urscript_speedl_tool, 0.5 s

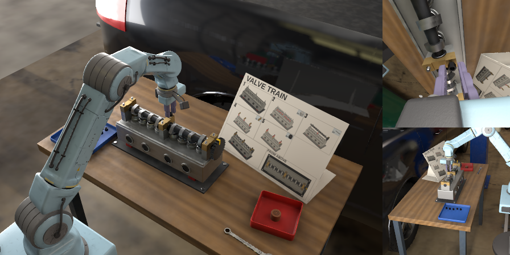R -82 835 1078, 1 100 0, 60 0 80, 21. Base. Camera 1030, 0 64 77, 100 0 0

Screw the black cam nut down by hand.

speedl(in_tool([-0.005, 0.008, 0.000, 0.00, 0.00, -0.82]), a=5)
rq_move(180)
set_base([0.000, 0.000, 0.000])
